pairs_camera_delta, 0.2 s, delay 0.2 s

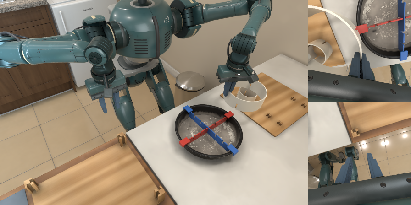R -144 14 692, 0 71 70, -86 35 -36, 34. L 285 -39 810, 0 70 71, -99 9 -9, 2. Base. Camera 663, 1 -71 -70

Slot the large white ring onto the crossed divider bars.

R: position x=+0 y=+0 z=+0 | L: position x=-86 y=+39 z=-42 rotation rx=-0.3 ry=+6.8 rz=+6.8 grip=-2 | base forward=+0 left=+0 turn_left=+0.0
